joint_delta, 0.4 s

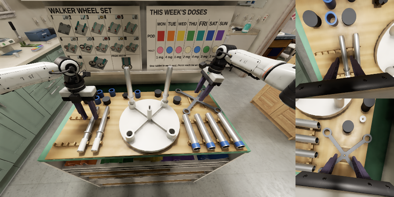R joints 88 35 -92 43 -82 85 -81, 616 -344 64, 0 12 -99, 100 -1 0, 60. L joints 93 46 -100 87 -83 89 40, 483 271 62, -14 1 -99, -1 -100 0, 44. Torso joints 383. Base. Head -3 44. Camera 152 -4 496, 72 -3 -69, -5 -100 0

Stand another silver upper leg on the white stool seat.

R509501486502511499501500 L486503469504496455497460 T496 B500500500 E500499
